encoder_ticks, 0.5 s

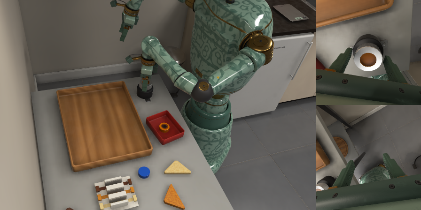R joints 110 54 -92 119 -133 113 -130, 478 -248 1027, 25 -10 -96, -38 -92 0, 66. L joints 79 12 -71 93 -157 131 173, 472 14 926, 0 0 -100, -56 -83 0, 74. Torso joints 290. Base. Camera 1060 978 1891, -41 -59 -70, -87 47 12
3302,2661,1005,3407,530,3334,571,66,2950,2185,1236,3107,257,3543,4017,74,290,0,0,2048

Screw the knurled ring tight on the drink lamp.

3302,2661,1005,3407,530,3334,571,66,2954,2186,1232,3105,266,3536,3995,35,290,0,0,2048
